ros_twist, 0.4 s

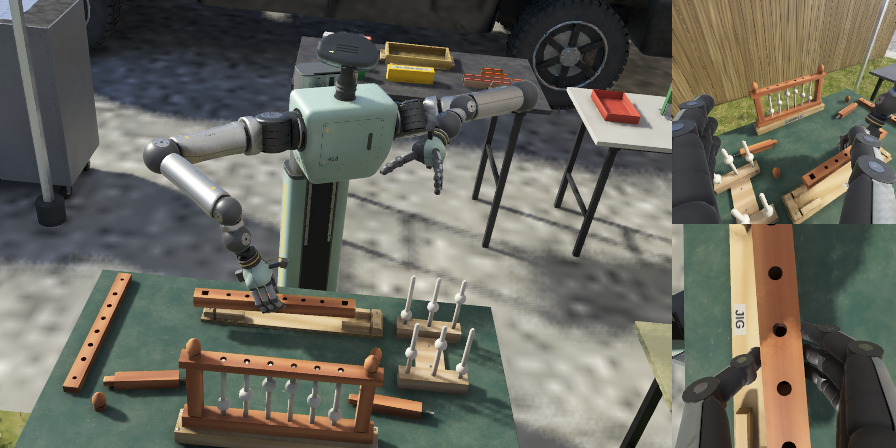R 465 -335 876, 17 43 -88, 93 -37 0, 32, tips 0 -27 144, 23 23 147, 0 23 147, -23 23 147. L 516 1 1266, 62 -74 -24, -78 -61 -12, 126, tips 0 76 145, 23 -74 147, 0 -74 147, -23 -74 147. Base. Camera 1879 -827 2199, -74 34 -57, 36 93 9

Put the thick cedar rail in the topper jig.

right_twist: {linear: {x: -0.026, y: 0.140, z: -0.037}, angular: {x: -0.01, y: 0.00, z: -0.05}}
right_gripper: {position: 0.017}
right_thumb: {thumb_x: 0.000, thumb_y: 0.000, thumb_z: 0.000}
right_index: {index_x: 0.000, index_y: 0.000, index_z: 0.000}
right_middle: {middle_x: 0.000, middle_y: 0.000, middle_z: 0.000}
right_ring: {ring_x: 0.000, ring_y: 0.000, ring_z: 0.000}
left_twist: {linear: {x: 0.000, y: 0.002, z: 0.000}, angular: {x: 0.00, y: 0.00, z: 0.00}}
left_gripper: {position: 0.126}
left_thumb: {thumb_x: 0.000, thumb_y: 0.000, thumb_z: 0.000}
left_index: {index_x: 0.000, index_y: 0.000, index_z: 0.000}
left_middle: {middle_x: 0.000, middle_y: 0.000, middle_z: 0.000}
left_ring: {ring_x: 0.000, ring_y: 0.000, ring_z: 0.000}
cmd_vel: {linear: {x: 0.000, y: 0.000}, angular: {z: 0.000}}
